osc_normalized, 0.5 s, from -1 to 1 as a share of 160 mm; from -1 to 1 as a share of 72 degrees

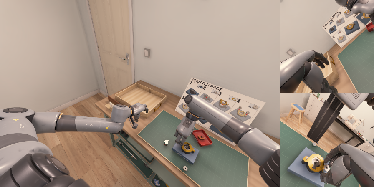R 545 7 876, 0 1 -100, -95 31 0, 29, tips 17 24 124, 26 70 125, 6 70 124, -13 40 67. L 550 280 925, 34 4 -94, -92 21 -33, 69, tips 16 -4 124, 27 -89 125, 6 -89 125, -13 -40 67. Camera 127 44 1440, 71 41 -57, 50 -87 0

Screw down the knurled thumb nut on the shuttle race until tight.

[0.002, 0.003, 0.001, 0.003, -0.002, 0.093, 0.76, 0.001, 0.053, 0.000, -0.006, -0.060, 0.001, 0.000, -0.062, 0.006, 0.000, 0.000, 0.000, 0.000, 0.000, 0.000, 0.000, 0.000, 0.000, -0.44, 0.000, 0.000, 0.000, 0.000, 0.000, 0.000, 0.000, 0.000, 0.000, 0.000, 0.000, 0.000]
